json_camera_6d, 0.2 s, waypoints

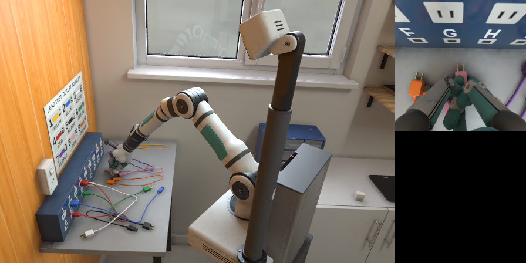R -424 182 1547, -63 69 36, 62 16 77, 22, tips 0 23 110, -23 9 81, 15 20 147, 4 -8 128, -24 -8 147. Base. Camera 944, 5 -88 -48
{"arm": {"position": [-0.424, 0.182, 1.547], "rotation": [-0.477, -0.707, 0.522, 0.616, 0.155, 0.773], "gripper": 0.022, "thumb": [0.000, 0.023, 0.110], "index": [-0.023, 0.009, 0.081], "middle": [0.015, 0.020, 0.147], "ring": [0.004, -0.008, 0.128], "little": [-0.024, -0.008, 0.147]}, "base": [0.000, 0.000, 0.000]}

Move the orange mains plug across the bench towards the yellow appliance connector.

{"arm": {"position": [-0.413, 0.159, 1.528], "rotation": [-0.470, -0.709, 0.526, 0.621, 0.158, 0.768], "gripper": 0.029, "thumb": [0.000, 0.028, 0.100], "index": [-0.020, 0.007, 0.094], "middle": [0.014, 0.020, 0.147], "ring": [0.009, -0.012, 0.122], "little": [-0.024, -0.008, 0.147]}, "base": [0.000, 0.000, 0.000]}
